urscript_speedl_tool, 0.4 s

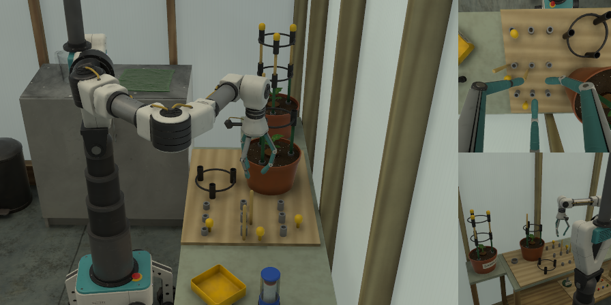R 82 1062 1612, -1 100 0, 52 0 85, 51, tips 0 -32 199, 28 16 199, -28 16 199. Base. Camera 2074, 0 52 85, 100 0 0

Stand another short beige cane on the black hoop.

speedl(in_tool([-0.017, -0.034, 0.047, 0.00, 0.00, 0.00]), a=5)
rq_move(180)
set_thumb([0.000, 0.000, 0.000])
set_index([0.000, 0.000, 0.000])
set_middle([0.000, 0.000, 0.000])
set_base([0.000, 0.000, 0.000])
